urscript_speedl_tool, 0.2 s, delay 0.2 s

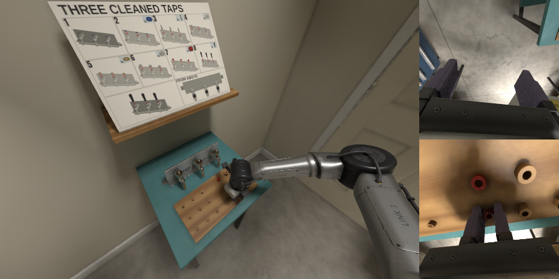R 109 597 271, 0 100 0, 80 0 60, 19. L -398 245 -10, 0 100 0, 95 0 32, 94. Base. Head -19 44. Camera 1419, 0 69 72, 100 0 0

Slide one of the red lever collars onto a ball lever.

speedl(in_tool([0.000, 0.000, -0.029, 0.00, 0.00, 0.00]), a=5) # right
rq_move(255) # right
speedl(in_tool([0.000, 0.000, 0.000, 0.00, 0.00, 0.00]), a=5) # left
rq_move(0) # left
set_base([0.000, 0.000, 0.00])
set_head([0.00, 0.00])
